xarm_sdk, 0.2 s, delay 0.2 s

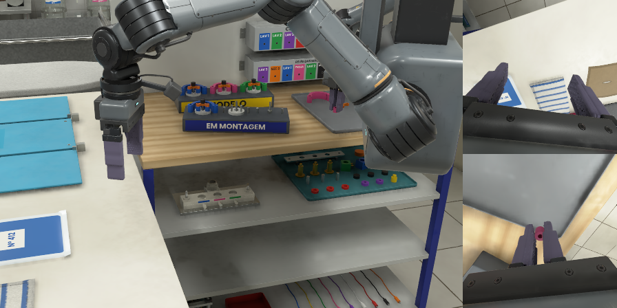R 146 -588 73, 0 0 -100, -87 49 -1, 15. L 528 414 305, 0 0 -100, 0 100 0, 94. Base. Camera 190 1344 770, 14 -90 -42, -99 -17 2
right.set_servo_cartesian([145.5, -587.7, 72.8, -179.7, -0.1, -119.4])
right.set_gripper_position(137)
left.set_servo_cartesian([528.4, 414.5, 305.4, 180.0, 0.0, 180.0])
left.set_gripper_position(850)
base.move(0.0, 0.0, 0.0)

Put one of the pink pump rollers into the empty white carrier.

right.set_servo_cartesian([233.8, -567.9, 112.6, -180.2, 0.0, -125.4])
right.set_gripper_position(101)
left.set_servo_cartesian([528.8, 414.4, 305.6, 180.0, 0.0, 180.0])
base.move(0.1, 0.0, 0.0)
